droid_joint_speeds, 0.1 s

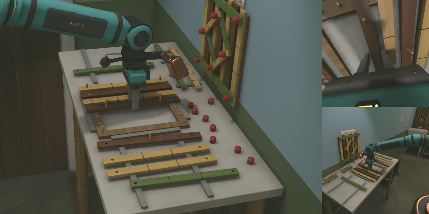R joints 7 20 91 0 69 13, 829 -93 26, 0 0 -100, 33 94 0, 33. Camera 56 -1249 853, 52 68 -52, 81 -58 4

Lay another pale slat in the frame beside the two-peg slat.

[0.03, -0.06, -0.14, 0.00, 0.19, -0.03, 0.70]
